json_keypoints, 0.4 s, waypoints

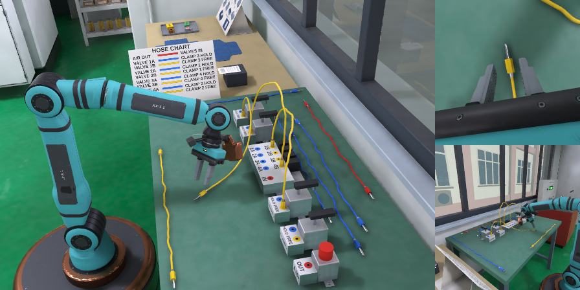R 546 96 67, -16 -42 -89, -93 36 0, 35. Base. Camera 1058 -992 1001, -32 77 -55, 94 34 -7
{"arm": {"points": [565.2, 146.4, 174.0, 571.3, 86.3, 66.6, 519.8, 106.5, 66.7]}, "base": [0.0, 0.0, 0.000]}

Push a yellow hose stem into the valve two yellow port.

{"arm": {"points": [566.1, 146.8, 169.1, 572.3, 86.1, 62.1, 520.7, 106.3, 62.0]}, "base": [0.3, -0.6, 0.000]}
